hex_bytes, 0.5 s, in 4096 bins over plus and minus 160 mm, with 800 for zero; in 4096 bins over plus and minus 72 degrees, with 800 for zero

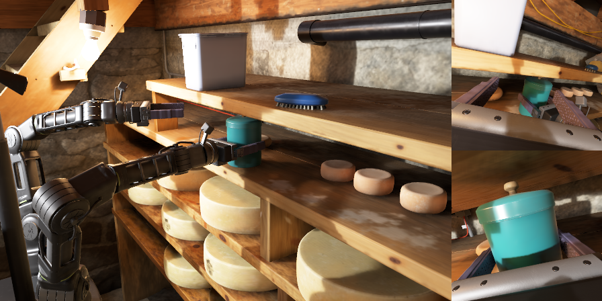R 61 322 1221, 76 0 66, 66 0 -76, 105. L -148 219 1249, 100 0 9, 9 0 -100, 110. Camera 1751, -1 27 96, 100 3 0

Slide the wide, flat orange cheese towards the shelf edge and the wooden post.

8047FB6B980080080000072D71D90F8397E27FB000
